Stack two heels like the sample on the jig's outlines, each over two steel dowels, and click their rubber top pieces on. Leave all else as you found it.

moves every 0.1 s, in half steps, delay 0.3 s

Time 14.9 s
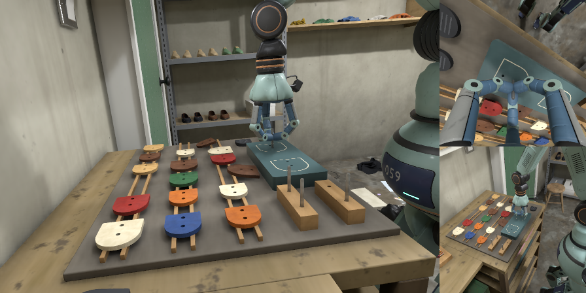C516 R528542406501600498512498401000t500493632i507504631m493504631e577408403

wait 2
Rt500506496i491495493m509496494
Rt500501499i498499499m502499499
Rt500498500i501501500m499501500
Rt500496500i503502500m497502500
Rt500492500i506503500m494504500
Rt500492500i507504500m493504500
Rt500495501i505503501m495503501
Ri502501501
R500496500
R500486500
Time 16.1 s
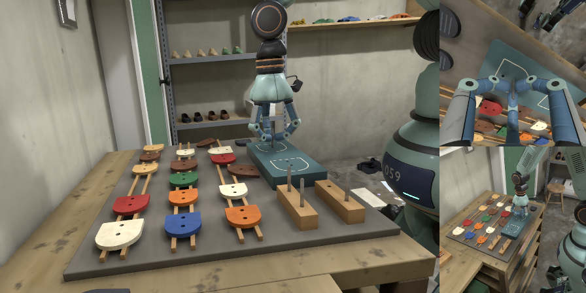C516 R528542406501600498512498401015t500484632i513508632m487508632e577408403

R500472500
R502454499
R501444488
R499456465
R495474438
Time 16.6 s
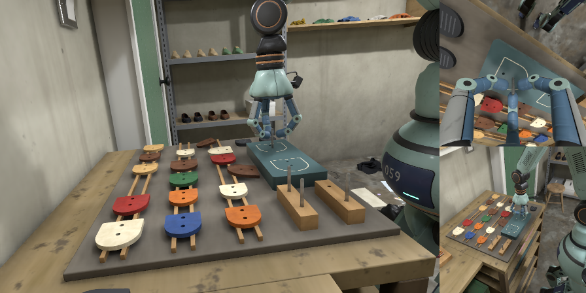C516 R528538406501600498512498401017t500483633i514508633m486509632e582406403

R490490414
R489498399500500500500
R491500393501500502500
R492500395
R491500393500500500500
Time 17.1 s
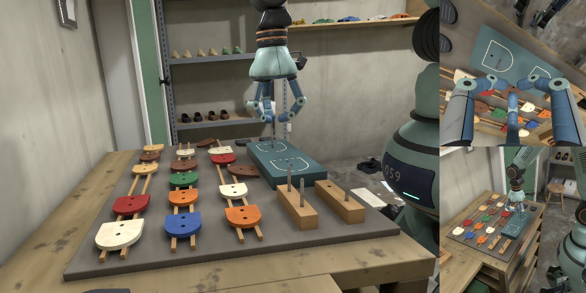C516 R527530393501600498512498401017t500483633i514508633m486509632e587404399

R491502398
R491502402
R494502419
R495502444500500500500
R497504470
